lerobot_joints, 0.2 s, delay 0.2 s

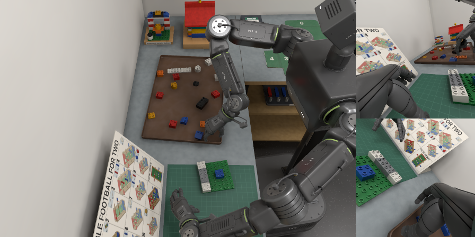R joints 102 21 -125 126 39 -68 113, 428 -24 67, 0 0 -100, 98 18 0, 34, tips 13 8 104, 12 71 105, 6 37 61, -9 34 54, -18 33 47. L joints 88 36 -139 47 -162 -69 -85, 577 229 66, -28 -51 -81, -56 78 -30, 81, tips 13 10 103, 18 -89 104, 3 -90 105, -11 -90 102, -24 -88 86. Torso joints 680. Base. Camera 626 634 1093, -5 -61 -79, -99 14 -5
{"right_j1.pos": 101.5, "right_j2.pos": 21.4, "right_j3.pos": -125.4, "right_j4.pos": 125.7, "right_j5.pos": 39.3, "right_j6.pos": -67.7, "right_j7.pos": 112.7, "right_grip.pos": 42, "right_thumb_x.pos": 12.6, "right_thumb_y.pos": 7.5, "right_thumb_z.pos": 104.3, "right_index_x.pos": 12.2, "right_index_y.pos": 70.6, "right_index_z.pos": 104.9, "right_middle_x.pos": 5.7, "right_middle_y.pos": 37.0, "right_middle_z.pos": 61.1, "right_ring_x.pos": -8.6, "right_ring_y.pos": 33.8, "right_ring_z.pos": 53.8, "right_little_x.pos": -18.2, "right_little_y.pos": 33.4, "right_little_z.pos": 46.9, "left_j1.pos": 88.4, "left_j2.pos": 35.6, "left_j3.pos": -138.8, "left_j4.pos": 47.0, "left_j5.pos": -162.3, "left_j6.pos": -69.0, "left_j7.pos": -85.0, "left_grip.pos": 100, "left_thumb_x.pos": 12.6, "left_thumb_y.pos": 10.4, "left_thumb_z.pos": 103.3, "left_index_x.pos": 17.7, "left_index_y.pos": -89.1, "left_index_z.pos": 104.2, "left_middle_x.pos": 3.3, "left_middle_y.pos": -89.5, "left_middle_z.pos": 105.2, "left_ring_x.pos": -10.5, "left_ring_y.pos": -90.1, "left_ring_z.pos": 102.1, "left_little_x.pos": -23.6, "left_little_y.pos": -87.9, "left_little_z.pos": 85.7, "t1.pos": 680.4, "forward.pos": 0.0, "left.pos": 0.0, "turn_left.pos": 0.0}

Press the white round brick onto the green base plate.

{"right_j1.pos": 102.7, "right_j2.pos": 52.8, "right_j3.pos": -128.4, "right_j4.pos": 135.4, "right_j5.pos": 32.9, "right_j6.pos": -53.7, "right_j7.pos": 84.1, "right_grip.pos": 42, "right_thumb_x.pos": 12.7, "right_thumb_y.pos": 7.7, "right_thumb_z.pos": 104.3, "right_index_x.pos": 12.2, "right_index_y.pos": 71.2, "right_index_z.pos": 104.9, "right_middle_x.pos": 4.7, "right_middle_y.pos": 36.3, "right_middle_z.pos": 62.4, "right_ring_x.pos": -8.6, "right_ring_y.pos": 34.0, "right_ring_z.pos": 55.4, "right_little_x.pos": -18.3, "right_little_y.pos": 33.3, "right_little_z.pos": 48.3, "left_j1.pos": 88.6, "left_j2.pos": 35.7, "left_j3.pos": -138.8, "left_j4.pos": 47.2, "left_j5.pos": -162.4, "left_j6.pos": -69.0, "left_j7.pos": -84.9, "left_grip.pos": 100, "left_thumb_x.pos": 12.7, "left_thumb_y.pos": 10.4, "left_thumb_z.pos": 103.3, "left_index_x.pos": 17.7, "left_index_y.pos": -89.0, "left_index_z.pos": 104.3, "left_middle_x.pos": 3.3, "left_middle_y.pos": -89.5, "left_middle_z.pos": 105.2, "left_ring_x.pos": -10.5, "left_ring_y.pos": -90.1, "left_ring_z.pos": 102.1, "left_little_x.pos": -23.7, "left_little_y.pos": -87.9, "left_little_z.pos": 85.7, "t1.pos": 679.3, "forward.pos": 0.1, "left.pos": 0.0, "turn_left.pos": 0.0}
